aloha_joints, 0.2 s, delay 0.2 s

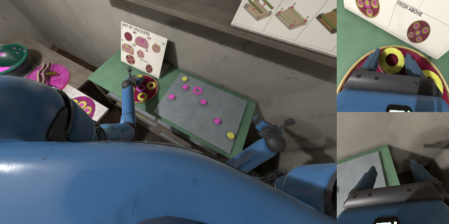R joints 40 -11 130 13 -67 166, 443 -460 160, 73 -34 -59, -43 -91 0, 94. L joints 24 13 79 21 -40 155, 661 419 35, 81 11 -57, 14 -99 0, 68. Torso joints 668. Camera 89 16 772, 41 11 -91, 25 -97 0
[0.419, 0.229, 1.383, 0.361, -0.701, 2.699, 0.73, 0.700, -0.199, 2.276, 0.229, -1.161, 2.893, 1.00, 0.668]

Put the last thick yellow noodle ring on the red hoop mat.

[0.416, 0.229, 1.358, 0.357, -0.673, 2.703, 0.85, 0.701, -0.199, 2.276, 0.230, -1.161, 2.893, 1.00, 0.668]
